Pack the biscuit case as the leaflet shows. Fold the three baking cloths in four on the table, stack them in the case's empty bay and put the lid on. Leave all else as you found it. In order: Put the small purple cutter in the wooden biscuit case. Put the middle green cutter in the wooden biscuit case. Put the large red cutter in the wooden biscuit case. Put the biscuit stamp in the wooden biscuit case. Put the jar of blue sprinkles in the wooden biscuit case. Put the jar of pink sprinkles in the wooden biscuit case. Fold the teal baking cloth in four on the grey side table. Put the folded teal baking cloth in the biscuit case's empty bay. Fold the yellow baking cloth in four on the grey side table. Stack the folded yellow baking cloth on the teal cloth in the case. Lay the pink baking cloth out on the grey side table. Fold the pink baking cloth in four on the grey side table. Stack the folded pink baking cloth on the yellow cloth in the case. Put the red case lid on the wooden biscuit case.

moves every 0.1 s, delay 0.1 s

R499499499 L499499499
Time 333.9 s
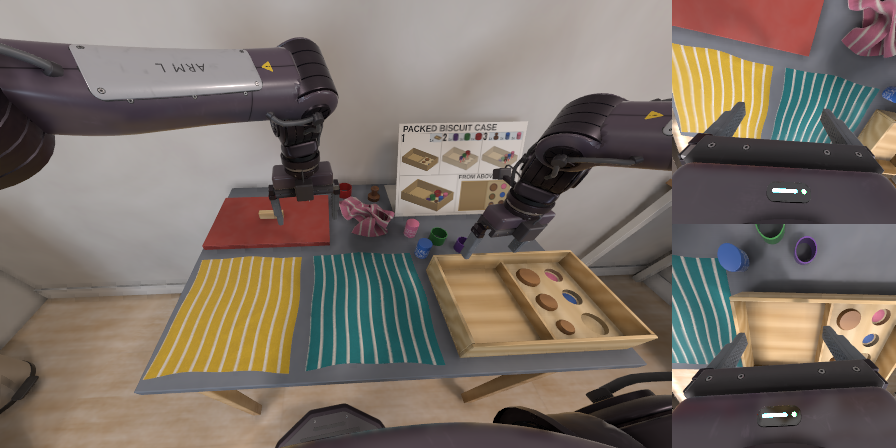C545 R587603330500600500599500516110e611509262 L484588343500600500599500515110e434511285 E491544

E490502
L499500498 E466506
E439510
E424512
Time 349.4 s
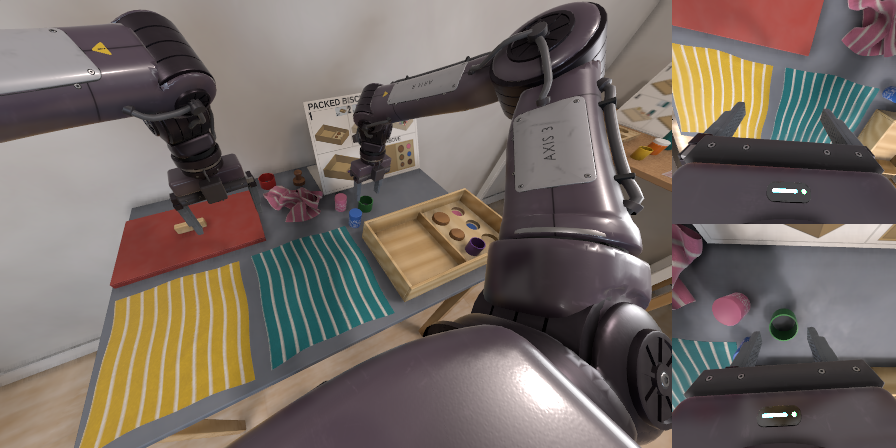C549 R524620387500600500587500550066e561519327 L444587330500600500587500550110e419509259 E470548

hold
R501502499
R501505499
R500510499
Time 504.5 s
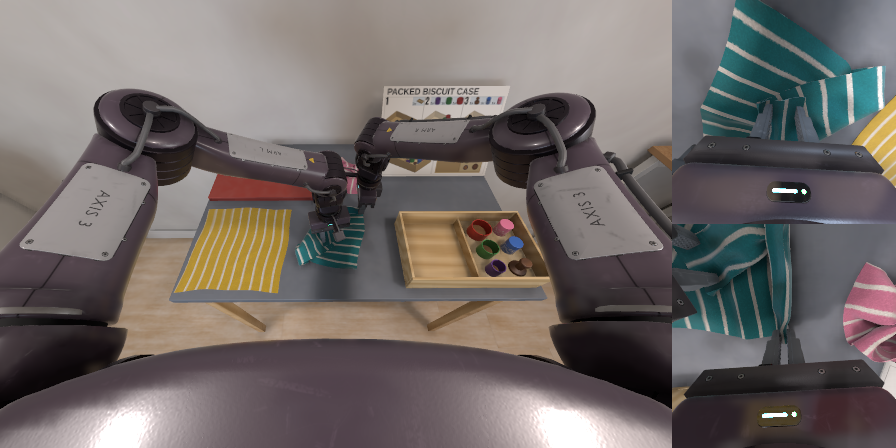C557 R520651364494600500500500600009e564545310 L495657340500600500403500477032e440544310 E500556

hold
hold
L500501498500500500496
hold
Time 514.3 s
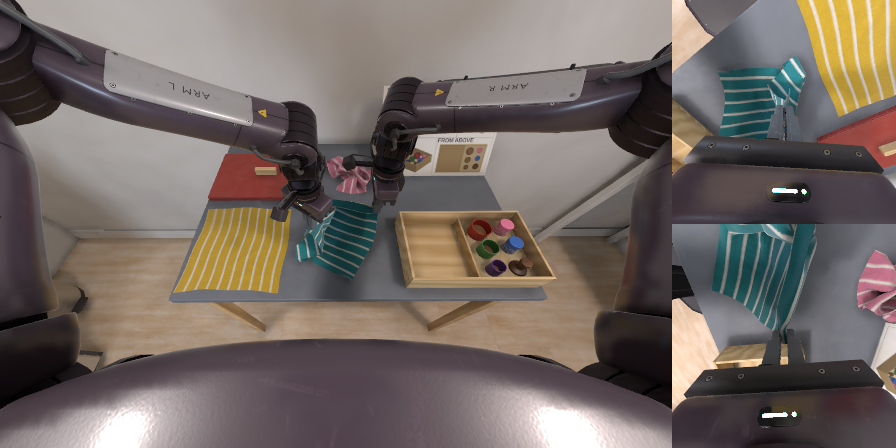C557 R527623344497600500500500600009e584526301 L483624331500600500420500560002e426516301 E500556

R504483484 L493482492500517500500
R505483484500499499500 L493482492500517500500
R505482485500499499500 L492483491500517501500
R504483485 L493483491500517501500
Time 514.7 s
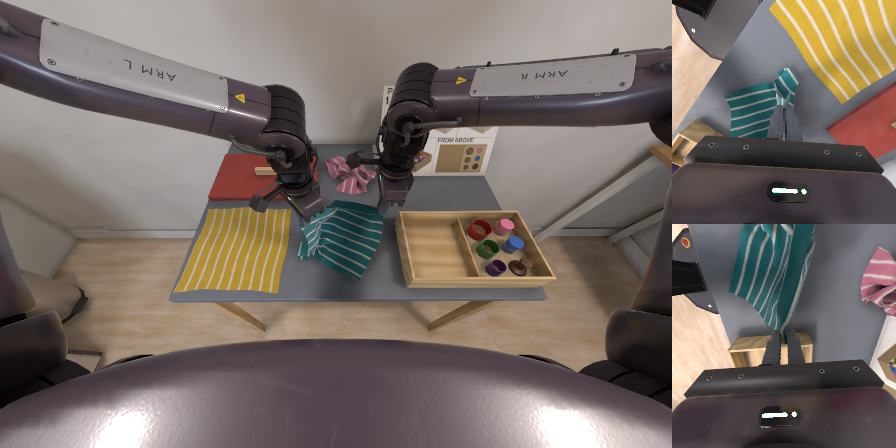C557 R529615337499600501499499600009e588522298 L480617328500600501438500578002e422510296 E500556

R504483485500500499500e504489493 L493482491499516500500e496486488
R504482484e502484490 L494481490499514500500
R503481483e502482488 L494481490500513500500
R503481483e504486489 L494480489500512500500
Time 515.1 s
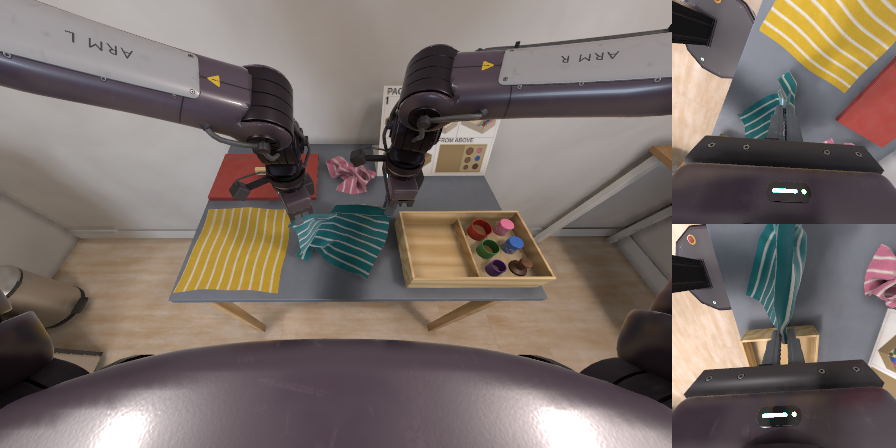C557 R531608331500600501499499600009e591517293 L477609325500600500458500591002e420504290 E500556

R503481483e505490490 L495480488500511500500
R503482483e504488488 L495480488500511500500
R503482483e503484485 L495480489500511500500
R503481483 L495480488500511500500
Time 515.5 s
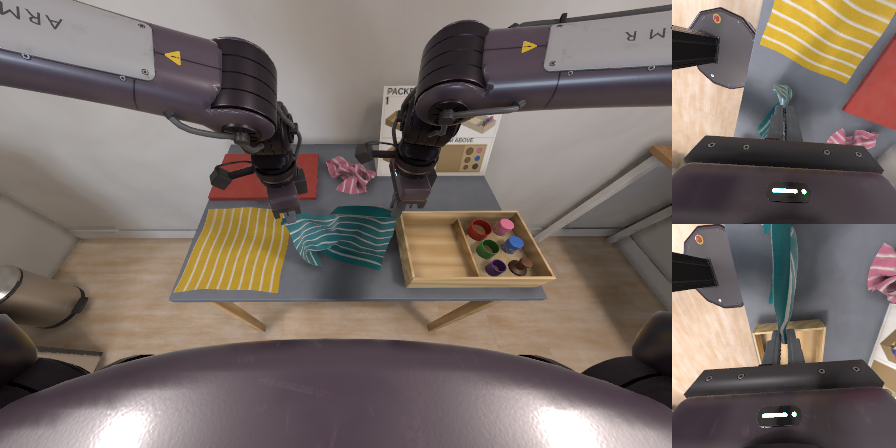C557 R533600324500600501499499600009e594511287 L475600320500600500474500597002e416499284 E500556

R503481483 L496481488500511500500
R503482484e503489487 L496482489500510500500
R502484486e500485485 L497483490500509500500e493497492
R502487488e500489489 L497486491499508500500e493501496
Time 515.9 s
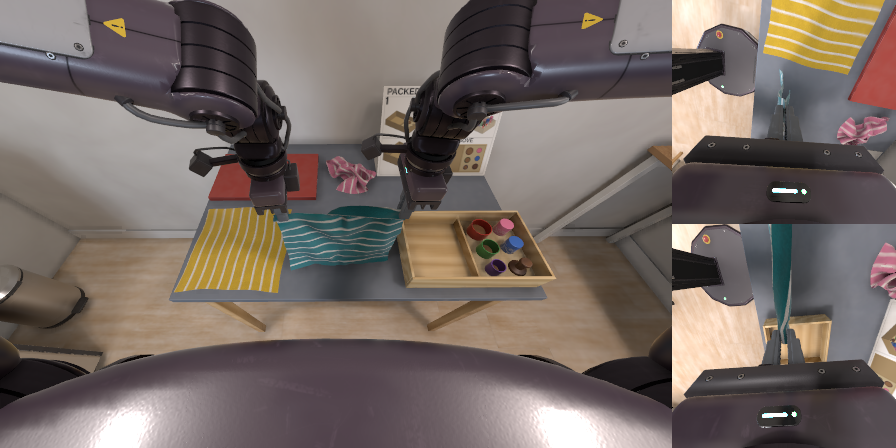C557 R534592318500600501499499600009e597506281 L473592316500600501490499599002e412495277 E500556

R502490490 L497490493499506500500e495502498
R501493494 L498493496500504501500e497501499
R500496496 L499495497e499500499
R500498497 L500497498500501500500e500499500
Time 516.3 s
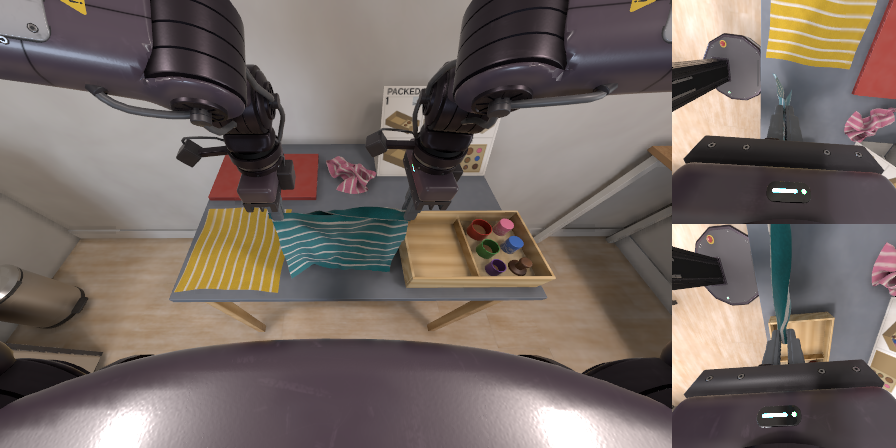C557 R535588314500600500499499600009e598502276 L472588314500600500498500600002e410495275 E500556

R500499498
hold
hold
hold
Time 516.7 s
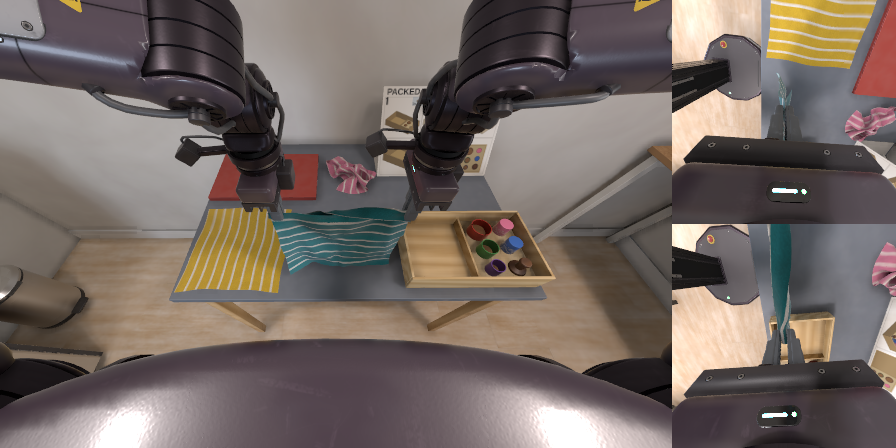C557 R535588314500600500499500600009e598502276 L472588313500600500499500600002e409495275 E500556

hold
hold
hold
hold
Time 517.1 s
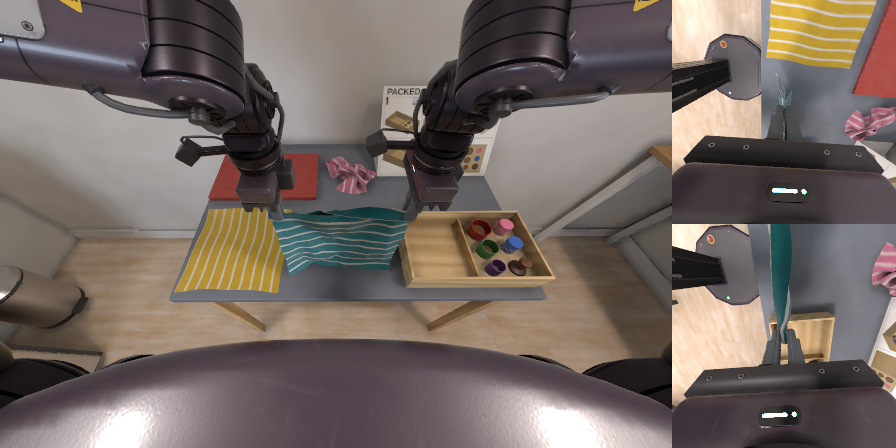C557 R535588314500600500499500600009e598502276 L472588313500600500499500600002e409495275 E500556

hold
hold
hold
hold
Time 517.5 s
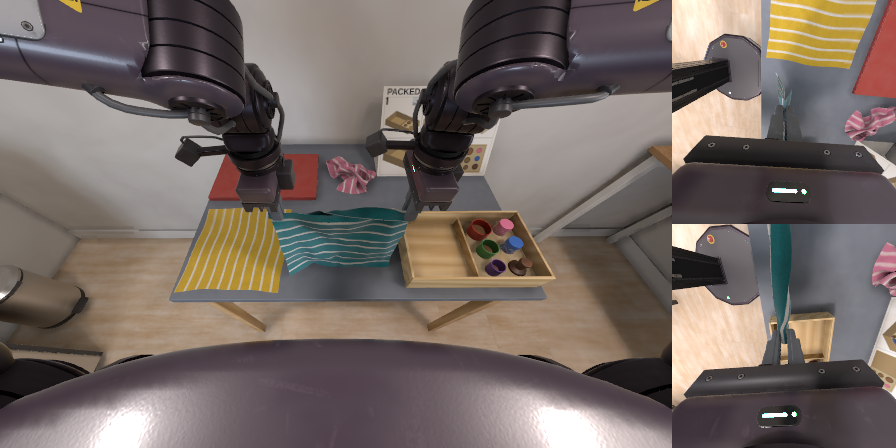C557 R535588314500600500499500600009e598502276 L472588313500600500499500600002e409495275 E500556

hold
hold
hold
hold
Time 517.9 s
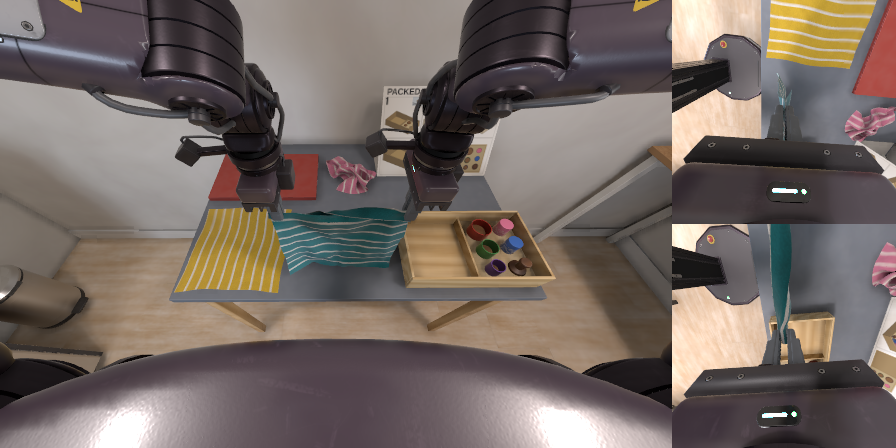C557 R535588314500600500499500600009e598502276 L472588313500600500499500600002e409495275 E500556

hold
R500501500 L499501500
R500503501 L499503501
R500506502 L500505502
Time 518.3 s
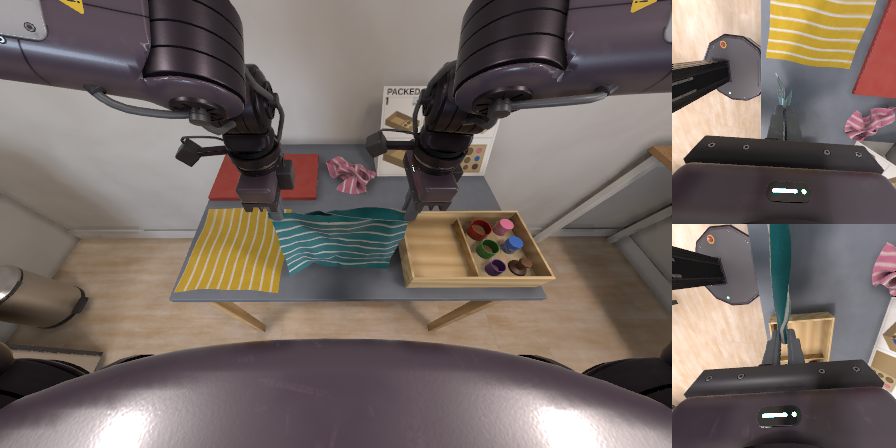C557 R535588314500600500499500600009e598503276 L472588314500600500499500600002e409495275 E500556

R500508503 L500508503
R500510505 L500510505
R500512507 L500511507
R499513510 L499512509
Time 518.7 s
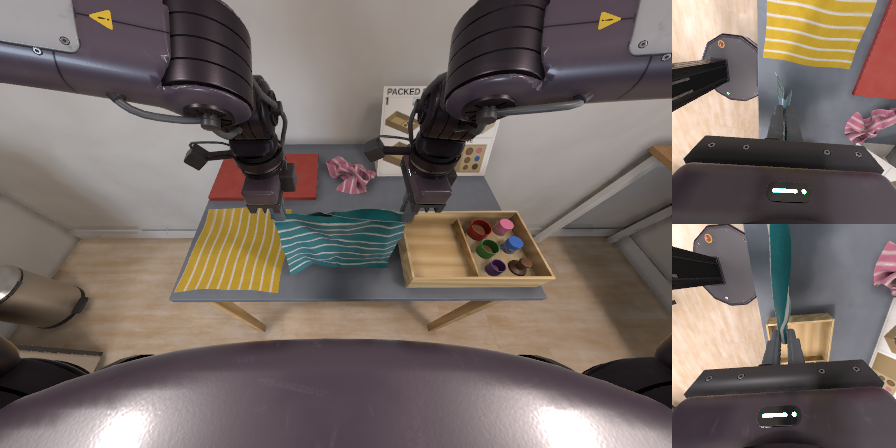C557 R535593317500600500499500600009e598504278 L472592316500600500499500600002e410497278 E500556

R499514512 L499513512
R500514514 L500514514
R500514514 L500514514
R500514514 L500513514
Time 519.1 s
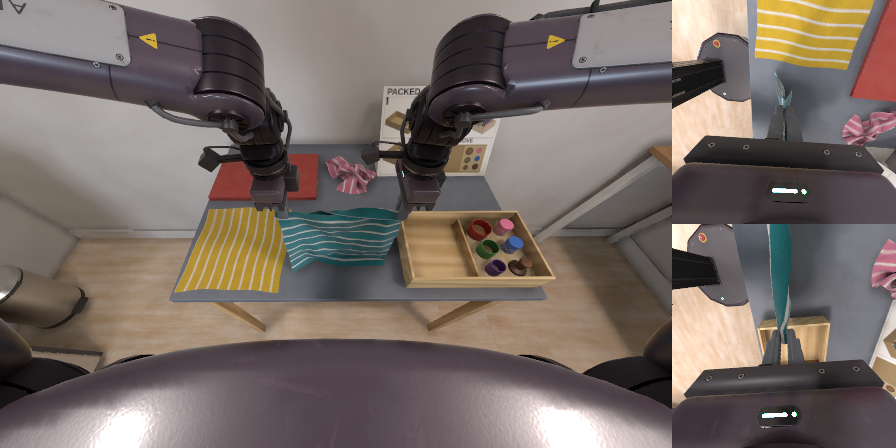C557 R535599323500600500499500600009e596506283 L472598322500600500499500600002e413499282 E500556

R500514514 L500513514
R499514514e489504511 L499513514
R499514514 L499513514e503515515
R500514514 L499513514e503516515
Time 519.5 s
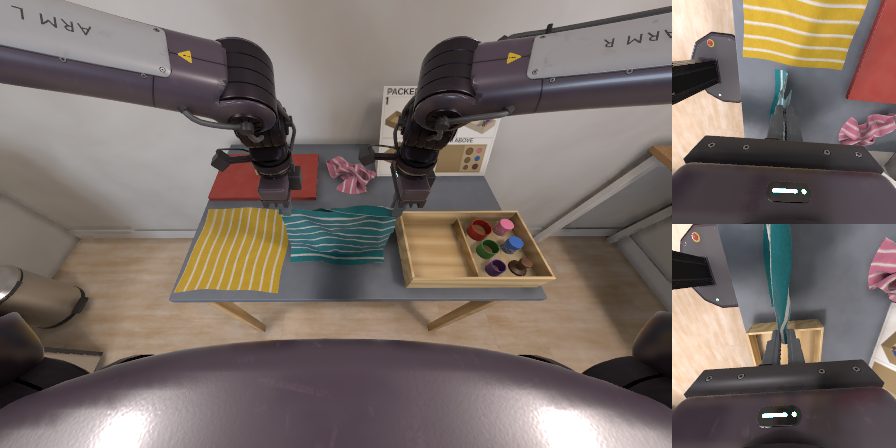C557 R534606329500600500499500600009e592509287 L472604329500600500499500600002e415502287 E500556

R500514515 L500514515e506513513
R500514514 L500513515e506514513
R500513514e492513513 L500513514e503517514
R499513514e495518514 L500513514e505515513
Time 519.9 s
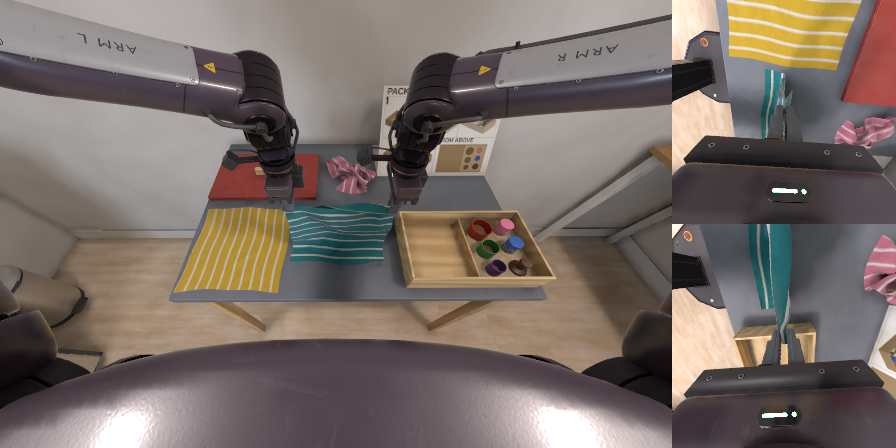C557 R535612336500600500499500600009e589512291 L472610335500600500499500600002e417508292 E500556

R499514514 L500513514
R500514514 L500513515
R500514514 L499513514501500500500e506515511
R500514514 L499513514e504519512
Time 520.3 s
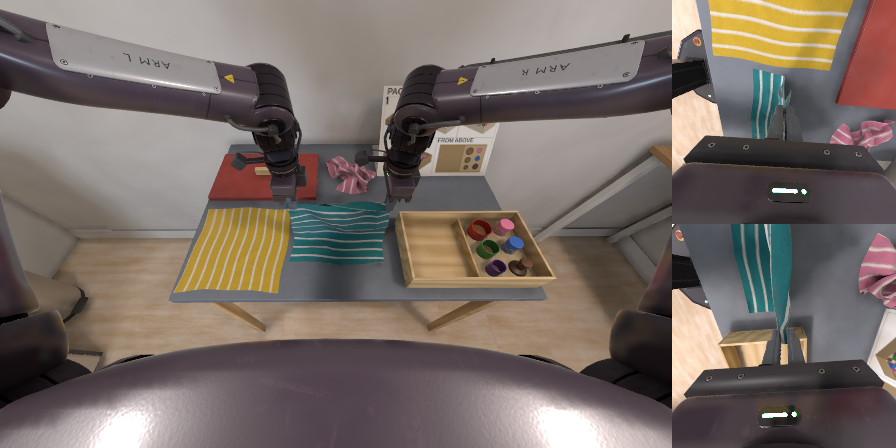C557 R534619343500600500499500600009e586518296 L472617342500600500499500600002e419514297 E500556

R499514515e491515511 L499513514
R500514515e493519511 L500513514
R500514514e491517510 L500513514
R500512513e489513509 L500512513e509516509
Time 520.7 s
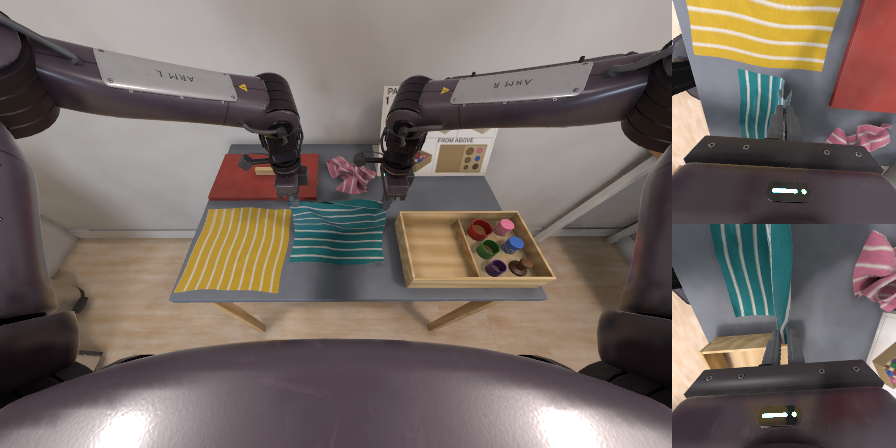C557 R534625350500600500499500600009e583523300 L472623349500600500499500600002e422520301 E500556

R500511511 L500511512e505519509
R500509509 L499509510
R500507507 L499507507
R500504504 L500504504
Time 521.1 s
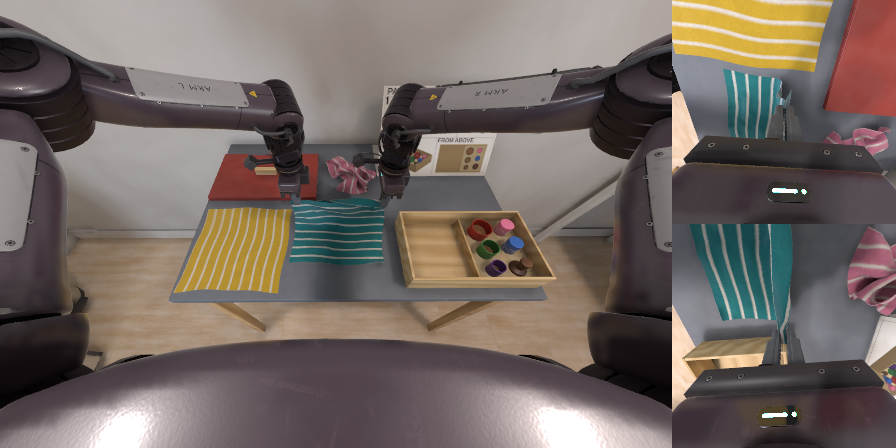C557 R534630354500600500499500600009e580528303 L471627354500600500499500600002e424526304 E500556

R500502501 L500502502
R500500500
hold
hold
hold
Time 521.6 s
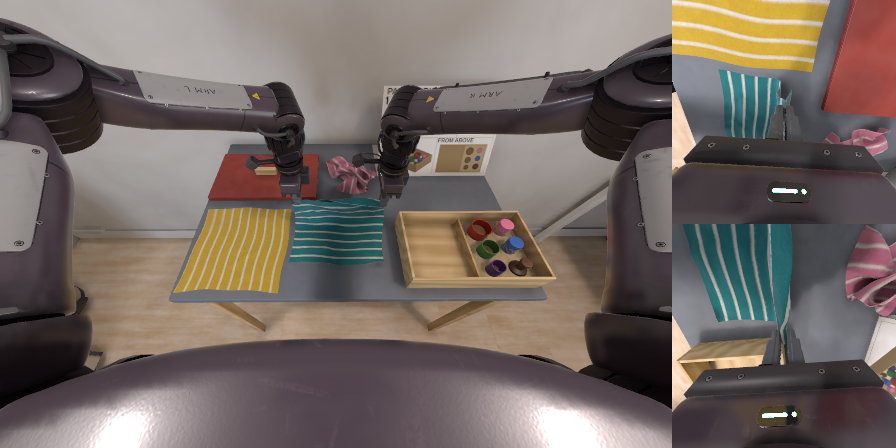C557 R534631356500600500499500600009e579529304 L471629356500600500499500600002e425527305 E500556

L500499499
hold
R500501497 L500500497
R500502495 L500501495501500500500
R499504491 L499503491503500500500
R499505488 L499505488504500500500
R499507485 L499507486505501500500
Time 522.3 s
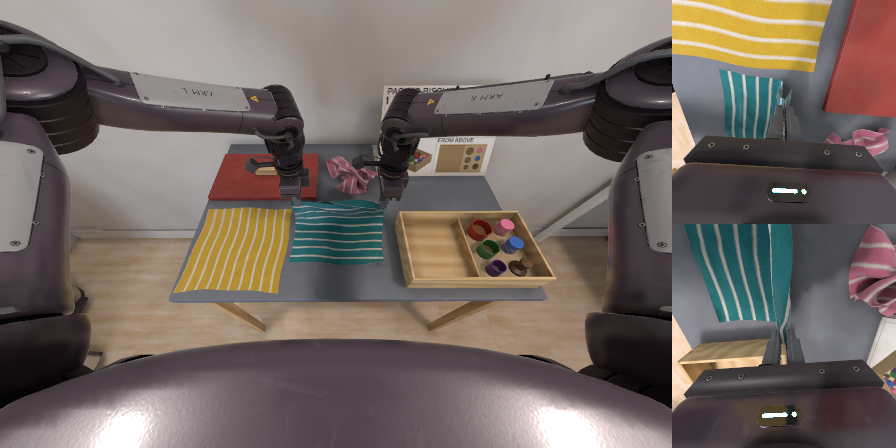C557 R534632354500600500499500600009e580529304 L471630354500600502498498600002e423527304 E500556

R499509484 L498508484505501500500
R499510484 L498508483505500500500
R499510484 L499509484506500500500
R500510484 L499509485506500500500
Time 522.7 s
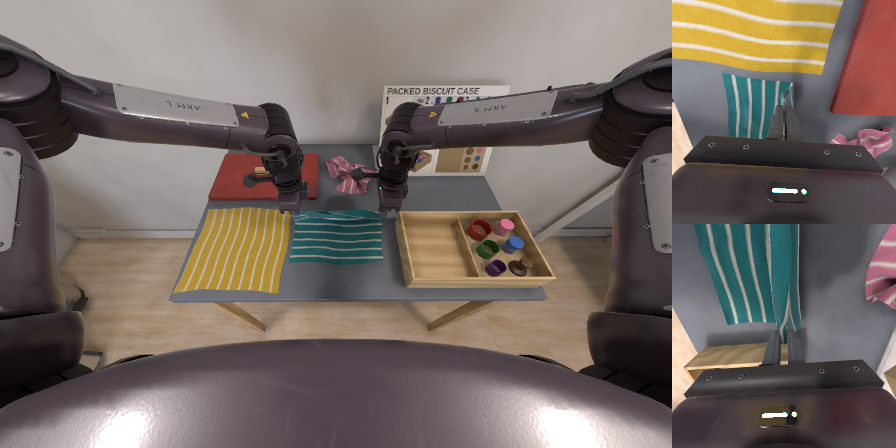C557 R534636348500600501499499600009e583531303 L471634348500600510499490600002e418527303 E500556

R500511484 L499510485505500500500
R500511485 L499511485505500500500e492511500
R500511486 L499512486506500500500e490516500
R500512488 L499512487506500500500e491515500
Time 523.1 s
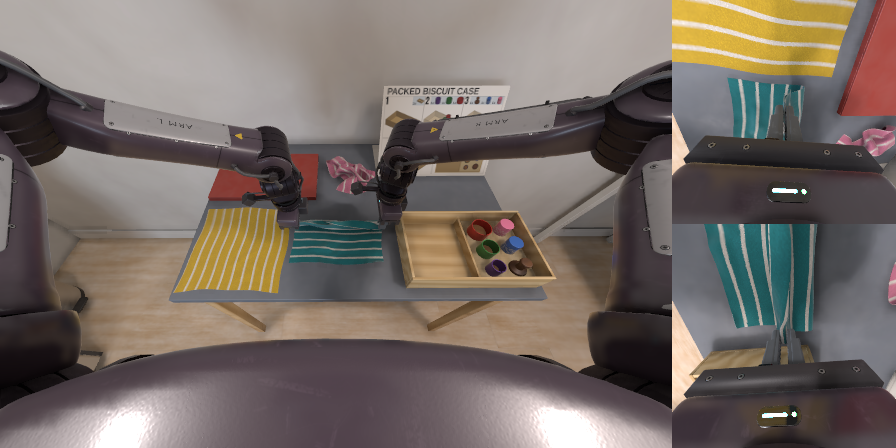C557 R533641342500600500499500600009e585533303 L470638341500598518499482598002e414530302 E500556

R500512488 L500513487505500500500e496511501
R500512488 L501513488505500500500
R500513488 L500513488506500500500
R500513489 L500513488506500500500
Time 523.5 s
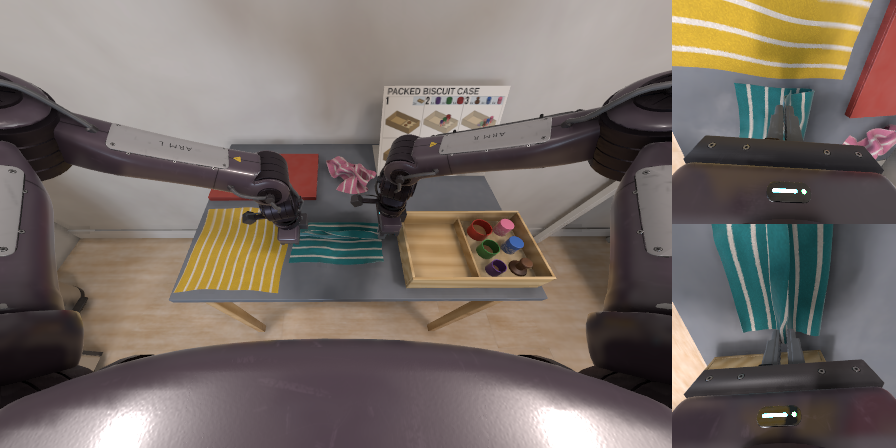C557 R534647337500600500499500600009e586536303 L470644336500596526499474596002e411535302 E500556

R500513489 L500513488505500500500e499514502
R500512491 L500512491504500500500e497516501
R500510494 L500510493e497517501
R500508496e498510502 L500508495501500500500
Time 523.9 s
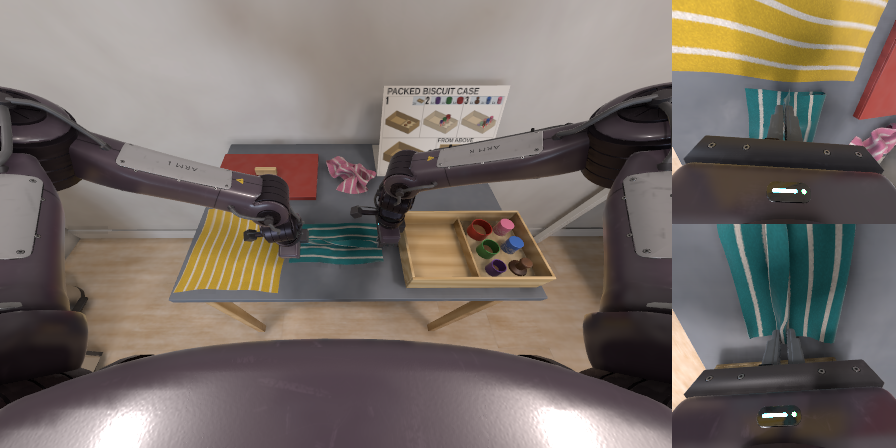C557 R534653333500600500499500600009e587539303 L470650332500594533499467594002e410540302 E500556

R500507497e501512501 L499506497
R500505498e500509501 L500504498
R500503499e499505501 L501502498
L500501499
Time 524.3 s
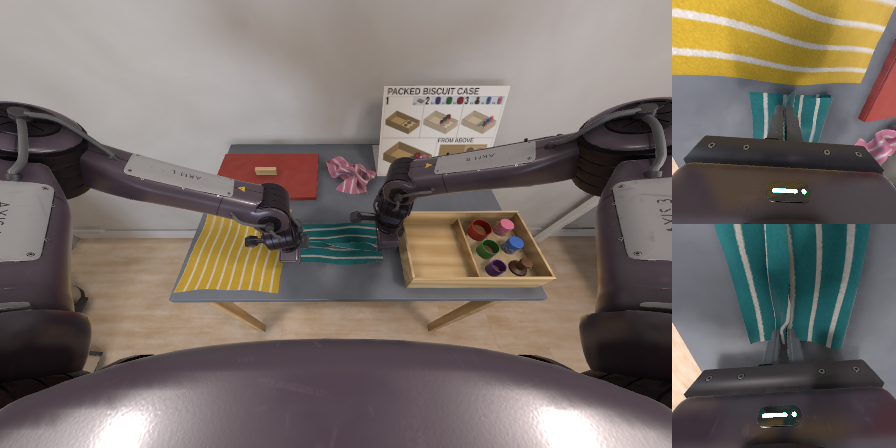C557 R534657332500600500499500600009e587543304 L470653331500594534499466594002e410544303 E500556

hold
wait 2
R500500498500500500503 L500499499500500500510
hold
hold
